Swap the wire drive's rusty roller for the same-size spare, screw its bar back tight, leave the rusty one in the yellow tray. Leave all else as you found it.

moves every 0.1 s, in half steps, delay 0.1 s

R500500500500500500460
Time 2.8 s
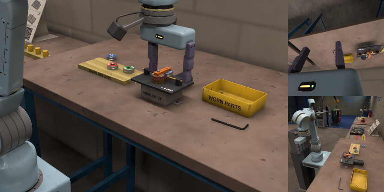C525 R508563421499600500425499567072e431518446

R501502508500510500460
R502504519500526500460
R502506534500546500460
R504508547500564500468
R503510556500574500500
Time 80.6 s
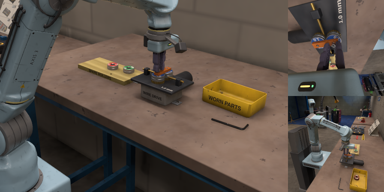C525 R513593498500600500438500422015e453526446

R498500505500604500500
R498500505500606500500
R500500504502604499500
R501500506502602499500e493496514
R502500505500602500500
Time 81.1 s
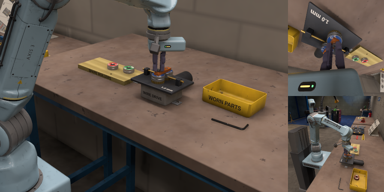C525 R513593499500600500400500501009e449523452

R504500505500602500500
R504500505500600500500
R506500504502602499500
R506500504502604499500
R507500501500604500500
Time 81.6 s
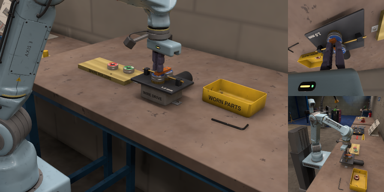C525 R513593500500600500444500583009e447522456

R509500500500602500500
R508500499502602499500e502500505
R508500499502600499500
R507500497502602499500
R506500495500602500500
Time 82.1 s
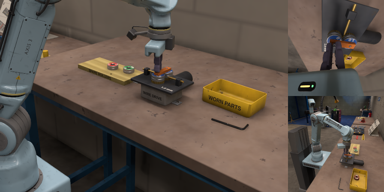C525 R514593501500600500538500592009e446522459

R506500493500602500500
R506500493500602500500
R505500491500602500500
R503500492502602499500
R500500491502602499500
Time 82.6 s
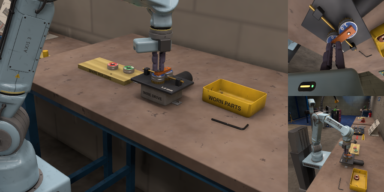C525 R515593500500600500598500520009e445522463

R500500491501602502500e496500502
R499500492501604502500e498500501
R499500492500602500500e495498502
R497500493500602500500
R495500494500594500500
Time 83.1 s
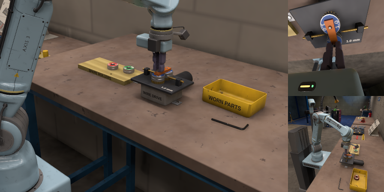C525 R515593499500600500578500437009e444522464

R496500495500560500500
hold
hold
hold
R499500498500456500510
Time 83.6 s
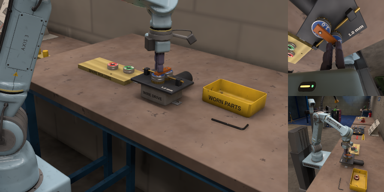C525 R515593499501600500533500406009e443521465

R501500497498412501506
R504500498498398501500
R507500501498398501500
R504498505500398500500
R502498505500398500500e510504489
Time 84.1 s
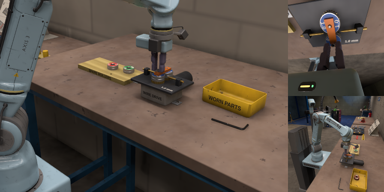C525 R515593499500600500587500450015e444522464

R502500505498396501500
R500500504498398501500
R497500508500396500500
R496500506500398500500
R497502503500400500500
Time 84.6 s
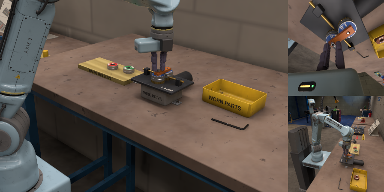C525 R515593500500600500589500545015e446522462

R495500502499398498500e507500486
R495500502499396498500
R495500502497398499500
R495500502498400501500
R493500499500398500500
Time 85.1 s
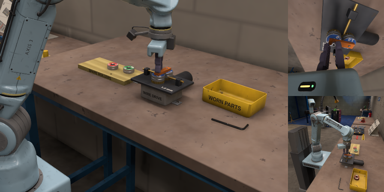C525 R514593501500600500514500599015e447522459

R494500496500398500500
R495498498499396498500e503502483
R497500497500398500500
R498500495500398500500
R496500495499398498500
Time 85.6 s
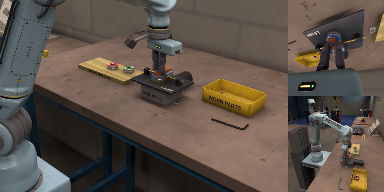C525 R513593501500600500432500574015e448523455

R498500495499398498500
R499500494500398500500e512504477
R502502495500398500500
R503500492500398500500
R503500497500396500500
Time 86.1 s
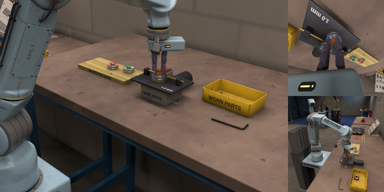C525 R512593499500600500401500485015e450523450

R505500498500396500500e520512476
R504500498499442498485
R501500502500528500500
R498500505500586500500
R498500505500604500500
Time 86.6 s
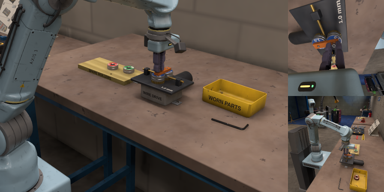C525 R513593498500600500435500424010e452525447

R498500505500606500500
R500500504502604499500e491494515
R501500506502602499500
R502500505501602502500
R502500505501604502500
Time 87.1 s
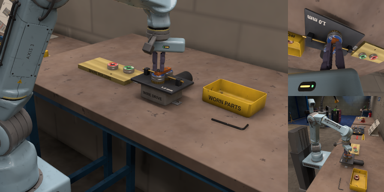C525 R513593499500600500402500520009e449523452

R504500505502602499500
R506500504500604500500
R506500504500602500500
R507500501500602500500e499500507
R509500500502604499500
